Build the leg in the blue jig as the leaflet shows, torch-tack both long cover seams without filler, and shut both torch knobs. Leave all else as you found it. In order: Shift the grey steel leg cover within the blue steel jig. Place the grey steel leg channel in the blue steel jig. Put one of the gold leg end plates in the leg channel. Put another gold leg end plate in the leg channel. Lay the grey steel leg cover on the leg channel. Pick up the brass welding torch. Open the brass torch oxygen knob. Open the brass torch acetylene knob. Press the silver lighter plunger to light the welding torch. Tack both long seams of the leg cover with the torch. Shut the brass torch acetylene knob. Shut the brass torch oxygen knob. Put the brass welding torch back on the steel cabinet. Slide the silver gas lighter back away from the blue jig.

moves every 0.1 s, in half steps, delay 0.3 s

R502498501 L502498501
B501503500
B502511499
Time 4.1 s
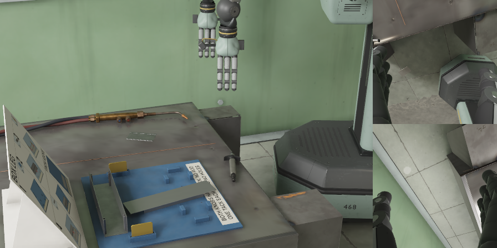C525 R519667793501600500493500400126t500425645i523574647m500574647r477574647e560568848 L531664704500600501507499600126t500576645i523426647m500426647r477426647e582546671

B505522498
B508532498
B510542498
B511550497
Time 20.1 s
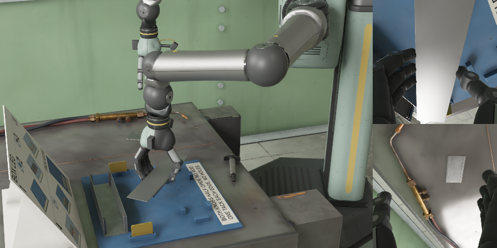C525 R468667710501600500489500401126t500425645i523574647m500574647r477574647e512573765 L477691591497600502593504465055t500539645i523466647m500466647r477466647e544603560

L487498503499458502500e483494508
L487500501500458500500e481488509
L487500501500458500500
L490506499500464500500
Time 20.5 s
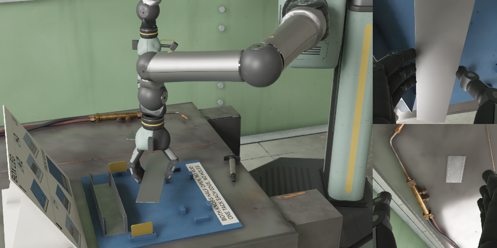C525 R468667710501600500489500401126t500425645i523574647m500574647r477574647e512573765 L473692591496600501600504497055t500539645i523466647m500466647r477466647e541604561

L492518500499476502500
L494528500499486502500
L498536501
L501540502
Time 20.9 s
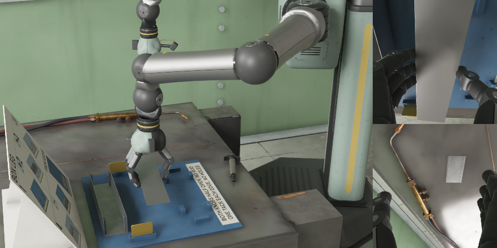C525 R468667710501600500489500401126t500425645i523574647m500574647r477574647e512573765 L470694590497600500597503525055t500539645i523466647m500466647r477466647e538603563

L504540501
L502532501
L502524501
L502512501
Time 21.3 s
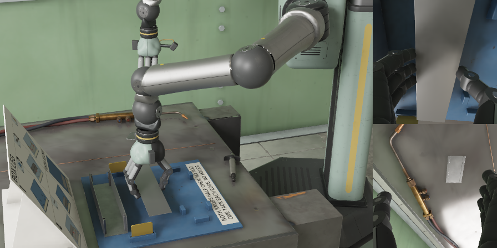C525 R468667710501600500489500401126t500425645i523574647m500574647r477574647e512573765 L470703590496600500596503529055t500539645i523466647m500466647r477466647e536606564

hold
hold
hold
Lt500496500i500502500m500503500r500503500
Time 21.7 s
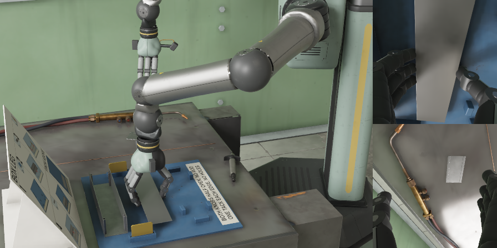C525 R468667710501600500489500401126t500425645i523574647m500574647r477574647e512573765 L470708590496600500596504529055t500539645i523466647m500466647r477466647e535608565

L502494501t500499500i500501500m500501500r500501500
L502492501t500501500i500499500m500499500r500499500
L499488502
L499470502t500501500i500499500m500498500r500498500
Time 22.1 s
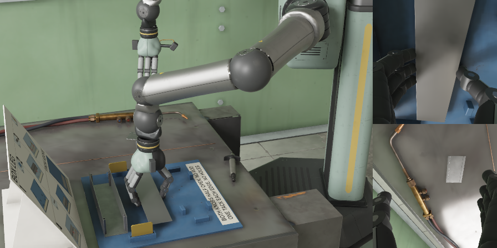C525 R468667710501600500489500401126t500425645i523574647m500574647r477574647e512573765 L470708590496600500596504529056t500540645i523466647m500466647r477466647e535608565

L502452501i500498500
L502442501t500504500i500493500m500493500r500493500
L499442502t500508500i500490500m500490500r500490500
L492446498t500510500i500488500m500489500r500489500e493472502
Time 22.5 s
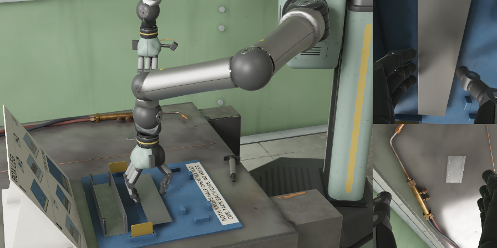C525 R468667710501600500489500401126t500425645i523574647m500574647r477574647e512573765 L470703590496600500596504529058t500541645i523465647m500465647r477465647e536607564

L481452495498500501500t500507500e485472508
L458468488496500505500t500503500e475484516
L438486483495500509500
R502498501 L427496479496500513500
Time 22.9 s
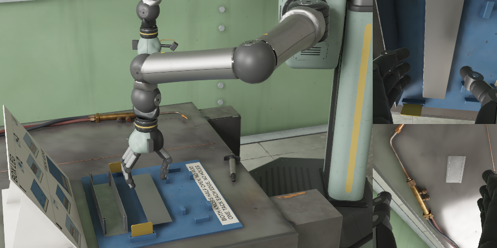C525 R468667710501600500489500401126t500425645i523574647m500574647r477574647e512573765 L468692590496600500596504529075t500548645i523455647m500455647r477455647e537603563

L427498479496500513500
L427498479494500513500
L433498481494500513500
L462498489
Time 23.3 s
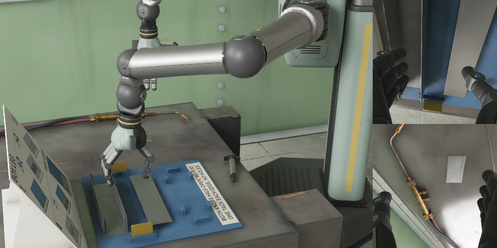C525 R468667710501600500489500401126t500425645i523574647m500574647r477574647e512573765 L454689586488599497595512529079t500550645i523452647m500453647r477453647e531601567

L488496497
hold
hold
L502512501t500497500i500501500m500500499r500501500
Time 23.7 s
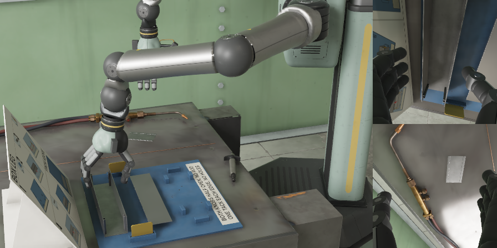C525 R468667710501600500489500401126t500425645i523574647m500574647r477574647e512573765 L443689582482598495594518529079t500550645i523452647m500453647r477452647e525602572

L501526502t500493500i500505500m500504500r500504500
L501532502t500490500i500508500m500507500r500508500
L502530501t500489500i500511500m500510500r500510500
L502528501499502502500i500512500m500512500r500511500
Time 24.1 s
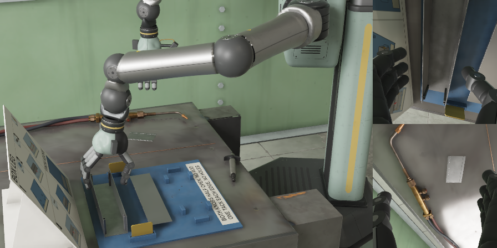C525 R468667710501600500489500401126t500425645i523574647m500574647r477574647e512573765 L443691582482598495594519528078t500549645i523452647m500453647r477453647e525602572

L503528503t500491500i500512500m500512500r500512500
L501528502t500498500i500500499m500500499r500501500e494508507
L504528501t500487498i500503499m500503499r500503499
L504522501t500474493i500511498m500510498r500510497
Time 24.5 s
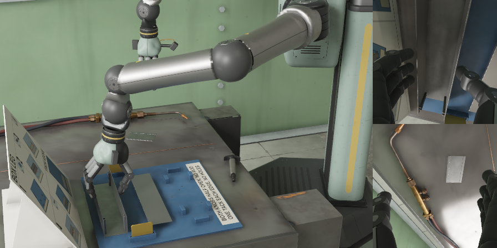C525 R468667710501600500489500401126t500425645i523574647m500574647r477574647e512573765 L443698582482598495594519528058t500539645i523464647m500464647r477463647e525605572

Lt500467489i500517497m500517497r500517496
Lt500469490i500518497
Lt500468489i500522496m500521496r500521496
L502496501
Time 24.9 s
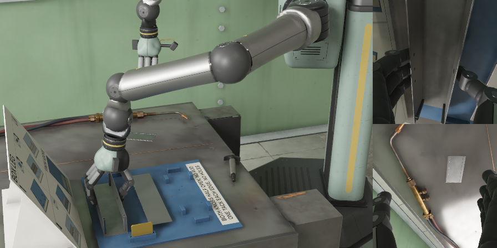C525 R468667710501600500489500401126t500425645i523574647m500574647r477574647e512573765 L442703582481598495594519528055t500536645i523463646m500463646r477463647e524607573

L502476501
L504454501i500521496
L515444506
L532454511
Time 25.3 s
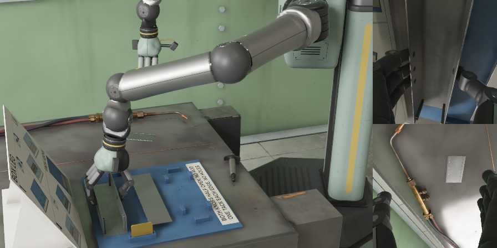C525 R468667710501600500489500401126t500425645i523574647m500574647r477574647e512573765 L443703582482598495594519528054t500536644i523464646m500464646r477464647e524607573

L550472516
L561488519
L565498520
L567500521501498498500
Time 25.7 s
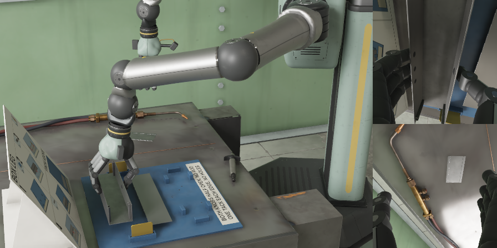C525 R468667710501600500489500401126t500425645i523574647m500574647r477574647e512573765 L447694584481598495594520528054t500536644i523464646m500464646r477464647e528603569

L565498520
L565498520
L565500520
L565500520
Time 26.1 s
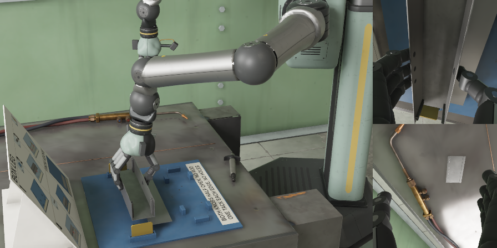C525 R468667710501600500489500401126t500425645i523574647m500574647r477574647e512573765 L462694588482598494594519528054t500536644i523464646m500464646r477464647e537603563

L565498520
L565498520
L565500520
L565500520
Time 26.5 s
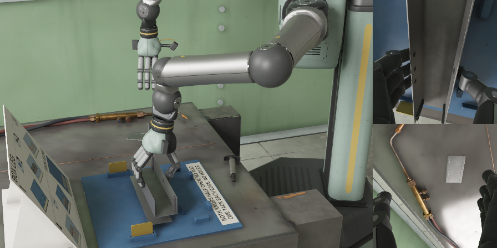C525 R468667710501600500489500401126t500425645i523574647m500574647r477574647e512573765 L476695592482598494594519528054t500536644i523464646m500464646r477464647e546604558

L565498520
L562498517
L538498511
hold
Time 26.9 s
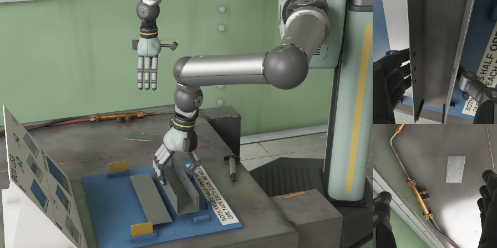C525 R468667710501600500489500401126t500425645i523574647m500574647r477574647e512573765 L490696597482598494594519529054t500536644i523464646m500464646r477464647e554603555

hold
hold
L501502502
L503510503498502499500
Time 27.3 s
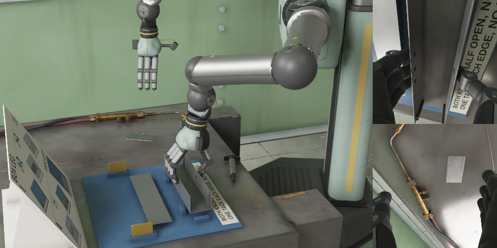C525 R468667710501600500489500401126t500425645i523574647m500574647r477574647e512573765 L496697598482598494594519529054t500536644i523464646m500464646r477464647e558603554

L503514503
L502514501
L502514501
L502514501
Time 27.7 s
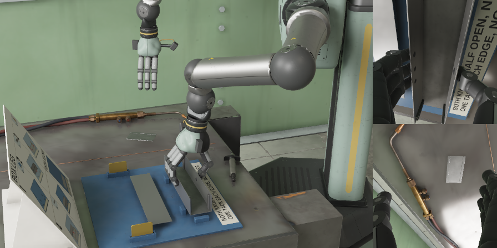C525 R468667710501600500489500401126t500425645i523574647m500574647r477574647e512573765 L496699599483598494594518528054t500536644i523464646m500464646r477464647e558604554

L502506501
hold
hold
hold
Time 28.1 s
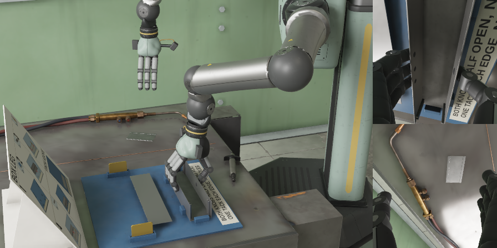C525 R468667710501600500489500401126t500425645i523574647m500574647r477574647e512573765 L496703598483598494594518528054t500536644i523464646m500464646r477464647e557605554

Lt500483497i500510499m500510499r500510499
L499492502t500499500i500501500m500501500r500501500
L499468502t500501500i500499500m500499500r500499500
L499444504499502502500
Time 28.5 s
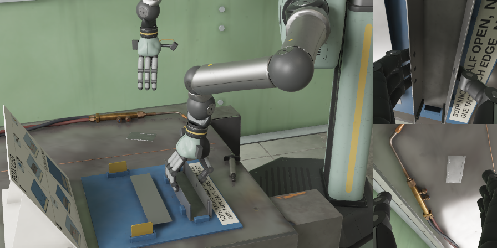C525 R468667710501600500489500401126t500425645i523574647m500574647r477574647e512573765 L496703598482598494594518528054t500536644i523464646m500464646r477464647e557605554

L490444507498512499500t500500499i500499500m500499500r500499500
L473460515498524499500i500498500m500498500r500498500e473490507
L456480525496538499500t500505500i500495500m500495500r500495500e454492514
L443494532494550498500t500508501i500492500m500492500r500492500
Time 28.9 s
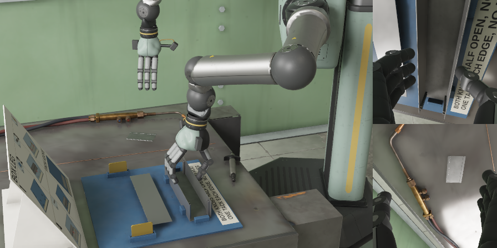C525 R468667710501600500489500401126t500425645i523574647m500574647r477574647e512573765 L496695599482598494595519526058t500539644i523463647m500463647r477463647e558603554

L438500535495554496500t500510501i500490500m500490500r500490500
L441500533495554496500
L441500533496554499500t500505500
L440500535496552499500
